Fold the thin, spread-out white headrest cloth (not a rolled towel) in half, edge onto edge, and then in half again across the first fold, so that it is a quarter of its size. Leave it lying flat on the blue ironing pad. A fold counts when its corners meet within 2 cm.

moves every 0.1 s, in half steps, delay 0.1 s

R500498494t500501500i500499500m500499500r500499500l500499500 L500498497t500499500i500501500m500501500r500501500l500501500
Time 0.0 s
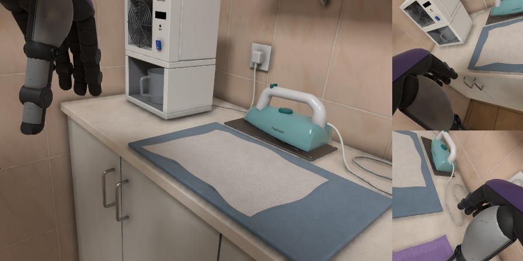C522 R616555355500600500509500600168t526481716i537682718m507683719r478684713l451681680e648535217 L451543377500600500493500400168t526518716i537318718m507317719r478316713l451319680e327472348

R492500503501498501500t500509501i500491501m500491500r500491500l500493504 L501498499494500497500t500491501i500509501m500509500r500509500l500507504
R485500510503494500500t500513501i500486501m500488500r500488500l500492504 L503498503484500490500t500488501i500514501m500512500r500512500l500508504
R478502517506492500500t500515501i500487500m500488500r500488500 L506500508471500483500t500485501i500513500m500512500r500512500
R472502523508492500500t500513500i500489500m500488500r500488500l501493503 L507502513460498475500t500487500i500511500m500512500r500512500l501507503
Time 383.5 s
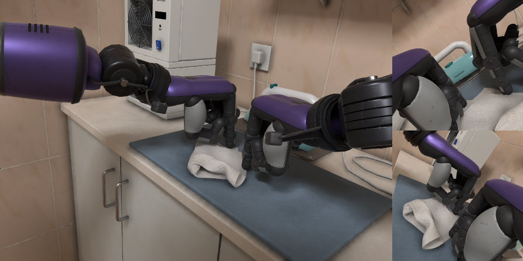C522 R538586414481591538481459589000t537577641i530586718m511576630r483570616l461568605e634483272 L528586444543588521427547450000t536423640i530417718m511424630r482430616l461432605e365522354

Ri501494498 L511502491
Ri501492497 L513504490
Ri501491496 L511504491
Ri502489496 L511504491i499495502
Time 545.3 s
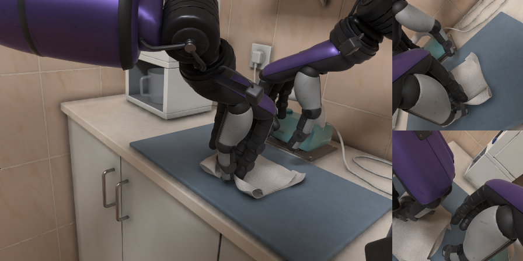C522 R555573427500600507432495573056t527541718i537623720m507623719r479624713l452627691e606449291 L527584402493599512428503430000t526431718i537406720m507408719r478401712l451405692e386505350

Li500501499m500504500r500504500
Lt501492498i499505498m500502499r500509500
L501502496t502481494i499511496m500505498
Lt503473491i498516495m501507497
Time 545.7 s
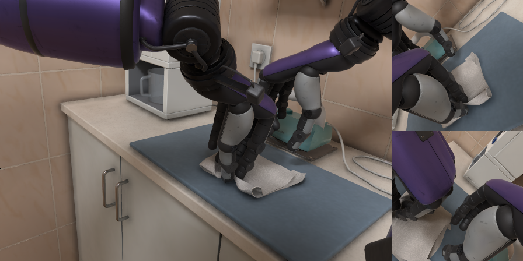C522 R555573427500600507432495573056t527541718i537623720m507623719r479624713l452627691e606449291 L527584402493599512428503430000t525431719i537407720m507411719r478409713l452409692e386505349

Lt504471489i498517494m501508496
hold
hold
hold
L499494496
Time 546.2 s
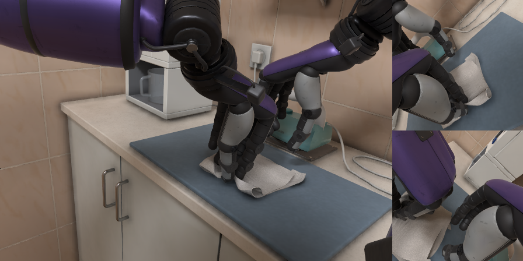C522 R555573427500600506432495573056t527541718i537623720m507623719r479624713l452627691e606449291 L527584402493599512428503430000t525431719i536409720m507412719r478412713l452409692e386505349

L499490496
L499482496
L499478496
L499480496t504471490
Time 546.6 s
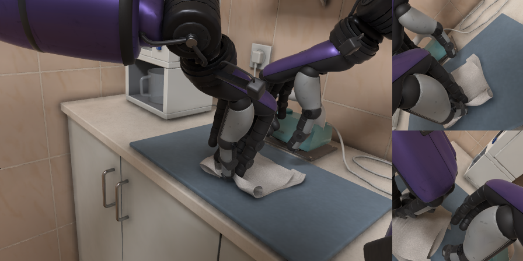C522 R555573427500600506432495573056t527541718i537623720m507623719r479624713l452627691e606449291 L527581402493599512428504430000t525431718i536409720m507412719r478412713l452409692e386504349

L499488496
hold
L499496499
hold
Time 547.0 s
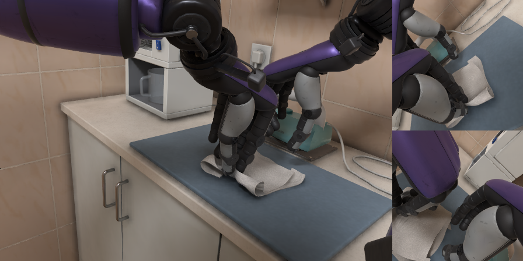C522 R555573427500600506432495573056t527541718i537623720m507623719r479624713l452627691e606449291 L527579402493599512428503430000t525431719i536408720m507412719r478412712l452409692e386502349

hold
hold
R499504499499508499500t500504500i500496500m500497500r499496500l500496500e485518530
R496512499497516497500t500505499i500496499m500499500e474508533
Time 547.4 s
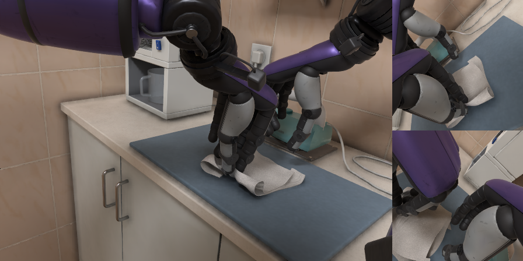C522 R555573427500600506433495574055t527541718i537623720m507623719r479624713l452627691e606449291 L527579402493599512428503430000t525431719i536408720m507412719r478412712l452409692e386502349

R491522497499518496500t499503500m500497500r500497500e462500539
R490528499500518497500i500499500e458498540
R493532496500510497500e468514542
R496532496e485530538
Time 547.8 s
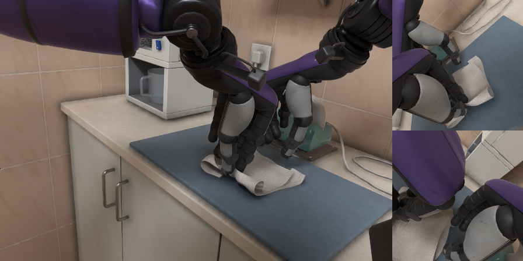C522 R553578427502600504443497582048t526545718i537619719m507619719r478620713l452624691e600445293 L527579402493599512428503430000t525431719i536408720m507412719r478412712l452409692e386502349

R499526496
R497512497
R499502496
hold
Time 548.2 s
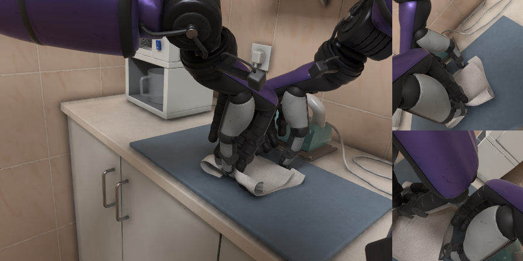C522 R553583426503600504443498582048t526545718i537619720m507619719r478620713l452624691e599446295 L527579402493599512428503430000t525431719i536408720m507412719r478412712l452409692e386502349

R500498497
hold
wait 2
R500498497
R500502497
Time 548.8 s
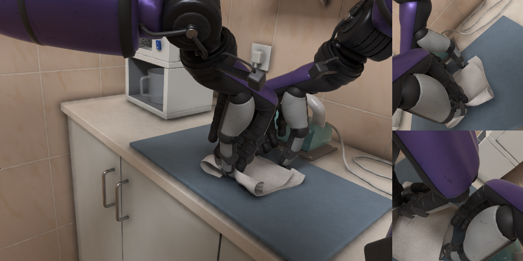C522 R553584426503600504443498582048t526545718i537619720m507619719r478620713l452624691e599446295 L527579402493599512428503430000t525431719i536408720m507412719r478412712l452409692e386502349

hold
R500502497
R500500497
R500502497
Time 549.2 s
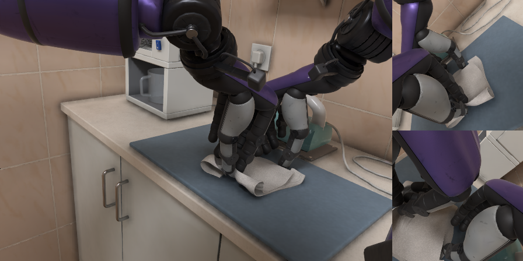C522 R553584426503600504443498582048t526545718i537619720m507619719r478620713l452624691e599447296 L527579402493599512428503430000t525431719i536408720m507412719r478412712l452409692e386502349

R501504499
hold
R500504497t500500499
Ri500501500
R500504497 L500498497
hold
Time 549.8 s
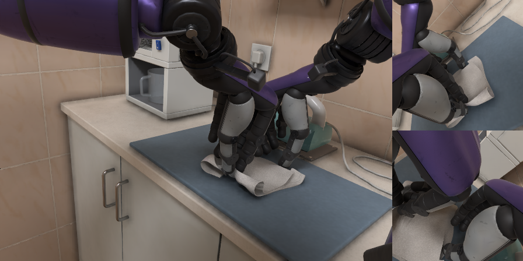C522 R553585426503600504443498582048t526544717i537619719m507619719r478620713l452624691e599447296 L527579402493599512428503430000t525431719i536408720m507412719r478412712l452409692e386502349

Ri500501500
hold
R500504497t501501501
R500506497504500501500t500501500i500499500r500494500l500494500
Rt501505500i500497500m500498500
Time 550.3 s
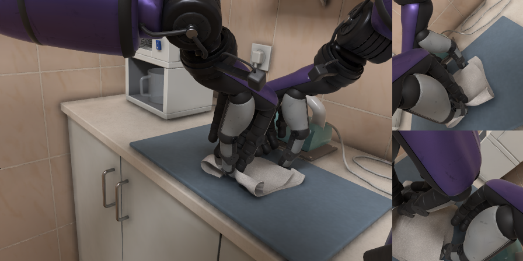C522 R553585427503600505443498582048t526544718i537619719m507619719r478620713l452623691e599447296 L527579401493599512428503430000t525431719i536408720m507412719r478412712l452409692e386502349

R501508496l500495500
R500508497501500501500r500498500
Rt500503500i500499500m500499500r500498500l500498500
Rt500502500m500499500r500498500l500498500
R499506499r500498500
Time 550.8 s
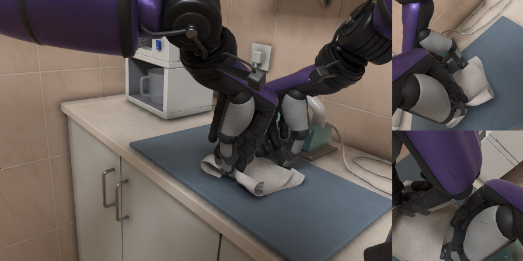C522 R553584426502600505443497582044t526546718i537616719m507617719r478613713l451617691e600447295 L527579401493599512428503430000t525431719i536408720m507412719r478412712l452409692e386502349

Rm500499500l501498500
hold
Rt500501500r500499500
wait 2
R500506500t501506499i500497500m500498500
R497506503t501515497i500493499m500496499
R496506504t502524494i499489497m500494498
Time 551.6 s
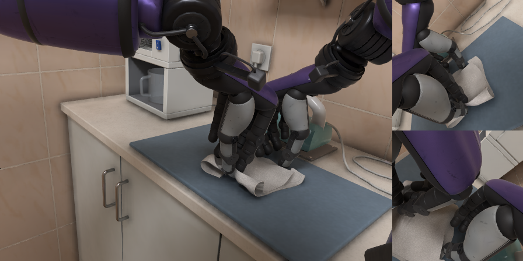C522 R553584426502600505443497582041t526547717i537614719m507615719r478611713l452614691e600447295 L527579401493599512428503430000t525431719i536408720m507412719r478412712l452409692e386502349

R494504503t502523494i499489497m500494498r500498500l500498500
R494502503i500492498m500495499r500497500l500497500
R496500501t501508498i500494499m500496500
R496502501i500496500m500496500r500497500l500497500
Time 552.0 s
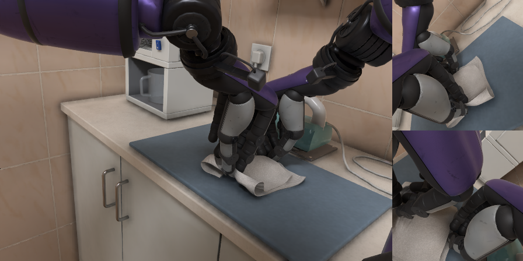C522 R552585428502600506443496582007t528572711i536602716m507607717r478608713l452612691e600448296 L527579402493599512428503430000t525431719i536408720m507412719r478412712l452409692e386502349

R497504503t500504500i500496500r500497500l500497500
R497504503t500505499i500496499m500497499r500497500l500497500
R496504504t500505499i500496499m500497499r500497500l500497500
R496504504t501505499m500496500r500497500l500497500
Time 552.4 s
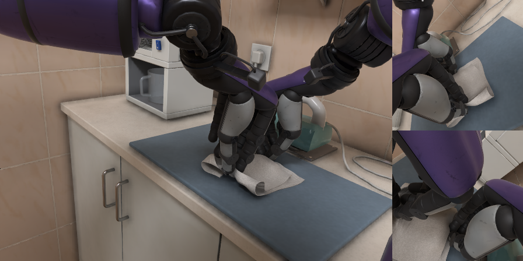C522 R551586429502600506443496582000t528575711i536597716m507603717r478605713l452608691e600449297 L527579401493599512428503430000t525431719i536408720m507412719r478412712l452409692e386502349

R497504503i500498500r500497500l500497500
R497504503t501505499i500498500m500498500
R496502504t501506499i500497500m500498500r500498500l500498500
R494504506i500497500m500498500r500498500l500498500
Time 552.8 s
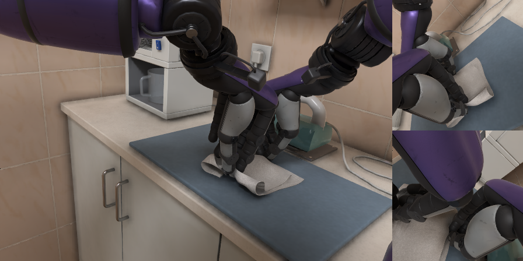C522 R551586430502600506443496582000t527575712i536595716m507600717r478601713l452605691e599449298 L527579401493599512428503430000t525431719i536408720m507412719r478412712l452409692e386502349

R496504504t501507498i500496500m500498500r500498500l500498500
R497504503t501508497i500496499m500497499r500497500l500497500
Rt501509497i499495499m500497500
Rr500498500l500498500
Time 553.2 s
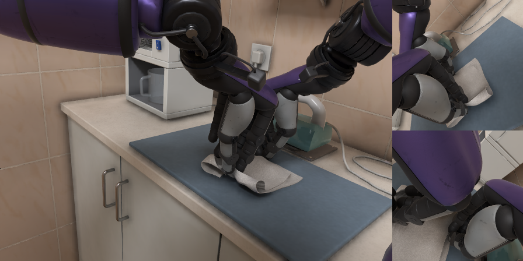C522 R550585431502600506443496582000t527575713i537594716m507597716r478598713l452602691e598449299 L527579401493599512428503430000t525431719i536408720m507412719r478412712l452409692e386502349

hold
Rt502511497i500495499m500499500r500498500l500498500
hold
Ri500494499m500498500
Rt502512496i500493498r500498500l500499500
Rm500498500l500498500
Rt502513496r500498500
R500498497500500500500i499493498m500499500
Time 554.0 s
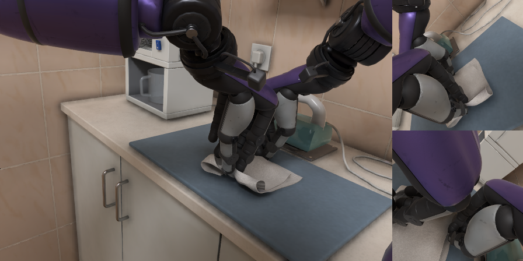C522 R550585431501600506443495582000t527575714i537593717m507593717r478594713l451598691e598449299 L527579401493599512428503430000t525431719i536408720m507412719r478412712l452409692e386502349

Rm500499500l500499500
R499494499t502513496i499491497m500498500r500499500
R500488497t502513495i499490496l500499500
R500482497t502514495r500498500l501499500
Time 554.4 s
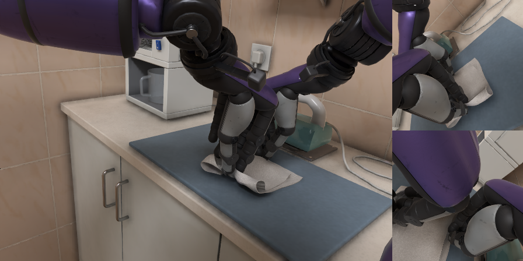C522 R550585431501600506443495582000t527576714i536595718m507592717r478593713l451596691e598449299 L527579402493599512428503430000t525431719i536408720m507412719r478412712l452409692e386502349

R500478497i499489496m500498499l501498500
R499478499
R499484499l500499500
Rt500494504i501498501m500499503r500497500l500497500
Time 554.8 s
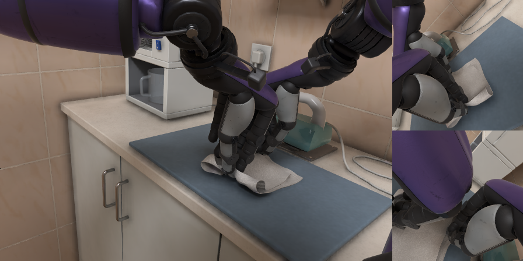C522 R550581431501600507443495582000t527577714i536595719m507591717r478591713l452595691e598447297 L527579402493599512428503430000t525431719i536408720m507412719r478412712l452409692e386502349

Rm500500503r500501500l500501500
R500498497t500497502i500496500m500500501
Rt501507498i499494498m500498499
R499496496t502517494i499490496m500496497
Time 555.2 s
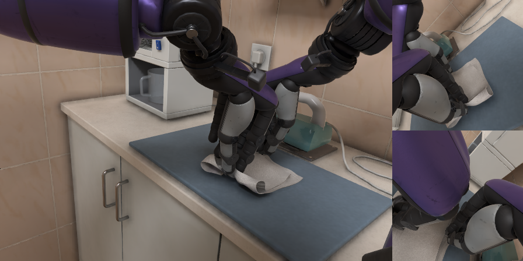C522 R550580431501600506443496582000t526571718i537593720m507591720r478592713l452595691e598447297 L527579402493599512428503430000t525431719i536408720m507412719r478412712l452409692e386502349

R499492496i499491497m500496498
R500490497t501507498i500495499m500499500
Rt500499500i500499500m500501501
R500496497
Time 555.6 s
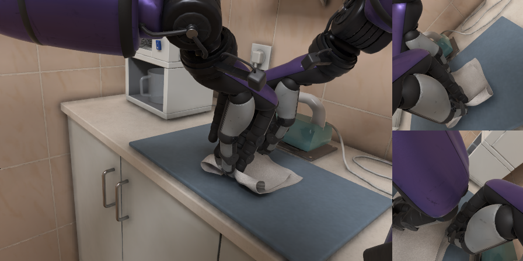C522 R550580431501600506443495582000t526574717i537593720m507589718r478592713l452595691e597446297 L527579402493599512428503430000t525431719i536408720m507412719r478412712l452409692e386502349

Rm500501500
hold
Rt500501499i500500499m500501500r500501500l500501500
R500496497t500492500i500509501m500509501r499509500l499509501
R500496497t501484501i500516501m500520501r500516500l499519501
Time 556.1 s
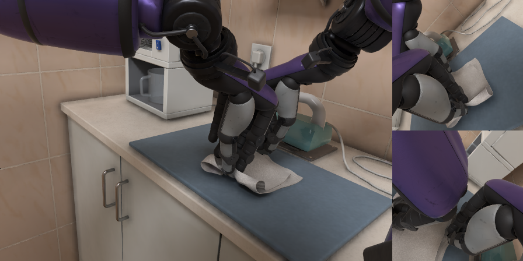C522 R550579431501600506443496582000t526572717i537593720m507590719r478592713l452596691e597446297 L527579402493599512428503430000t525431719i536408720m507412719r478412712l452409692e386502349

Rt500475501i500520500m500526501r500523500l500521500
Ri500515500m500518500l501511499
Ri500510499r500510500l501509499
hold
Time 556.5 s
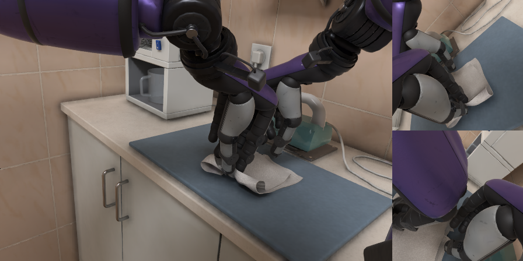C522 R550579431501600506443495582040t526549718i537614720m507616720r478616713l452617692e597446297 L527579402493599512428503430000t525431719i536408720m507412719r478412712l452409692e386502349

hold
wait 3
R500496497
hold
R500494497
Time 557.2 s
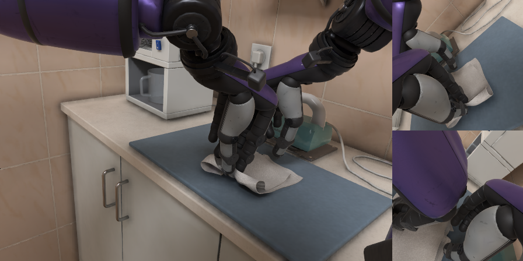C522 R550579431501600506443496582046t526546718i537618719m507618719r478619713l452622691e597446297 L527579402493599512428503430000t525431719i536408720m507412719r478412712l452409692e386502349

hold
R500494497
hold
R500496497
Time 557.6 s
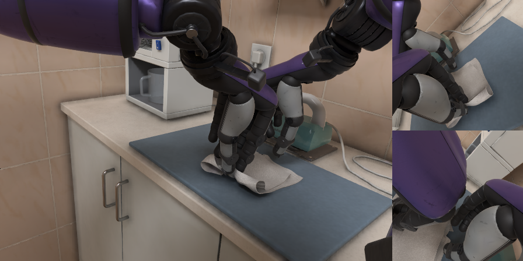C522 R550578431501600506443495582046t526546718i537618719m507618719r478619713l452622691e597445296 L527579402493599512428503430000t525431719i536408720m507412719r478412712l452409692e386502349

R501496496
hold
R500494497
hold
R500496497
